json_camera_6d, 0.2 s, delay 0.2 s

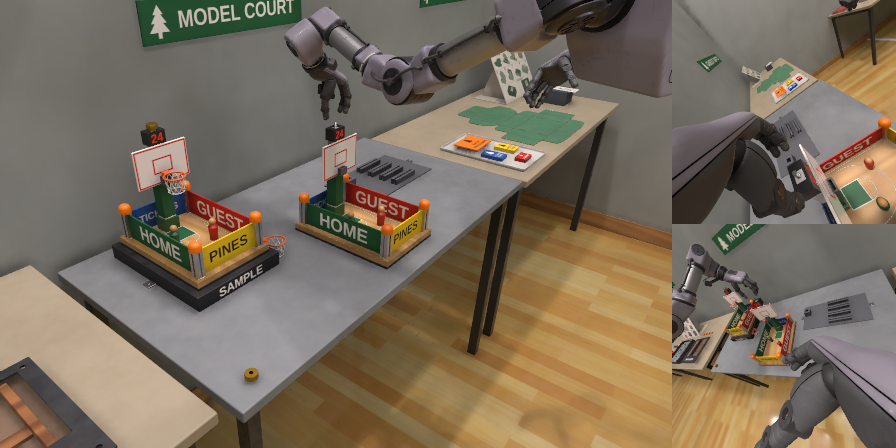R 554 -345 1328, -29 82 -49, -75 12 65, 96, tips 15 -12 123, 26 105 124, 5 106 125, -16 106 122, -40 102 103. L -3 -302 1382, 1 87 48, -60 39 -70, 57, tips 14 -11 125, 24 -83 125, 5 -83 125, -11 -41 62, -27 -38 56. Base. Camera 753, 1 -87 -49
{"right": {"position": [0.554, -0.345, 1.328], "rotation": [-0.592, -0.554, -0.585, -0.753, 0.120, 0.647], "gripper": 0.096, "thumb": [0.015, -0.012, 0.123], "index": [0.026, 0.105, 0.124], "middle": [0.005, 0.106, 0.125], "ring": [-0.016, 0.106, 0.122], "little": [-0.040, 0.102, 0.103]}, "left": {"position": [-0.003, -0.302, 1.382], "rotation": [0.800, 0.287, -0.527, -0.600, 0.390, -0.698], "gripper": 0.057, "thumb": [0.014, -0.011, 0.125], "index": [0.024, -0.083, 0.125], "middle": [0.005, -0.083, 0.125], "ring": [-0.011, -0.041, 0.062], "little": [-0.027, -0.038, 0.056]}, "base": [0.000, 0.000, 0.000]}

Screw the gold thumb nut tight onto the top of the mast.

{"right": {"position": [0.554, -0.345, 1.328], "rotation": [-0.592, -0.554, -0.586, -0.753, 0.120, 0.647], "gripper": 0.096, "thumb": [0.015, -0.012, 0.123], "index": [0.026, 0.105, 0.124], "middle": [0.005, 0.106, 0.125], "ring": [-0.016, 0.106, 0.122], "little": [-0.040, 0.102, 0.103]}, "left": {"position": [-0.021, -0.274, 1.321], "rotation": [0.932, 0.167, -0.321, -0.362, 0.452, -0.815], "gripper": 0.042, "thumb": [0.015, -0.019, 0.125], "index": [0.023, -0.076, 0.125], "middle": [0.005, -0.077, 0.125], "ring": [-0.011, -0.041, 0.066], "little": [-0.027, -0.037, 0.059]}, "base": [0.000, 0.000, 0.000]}
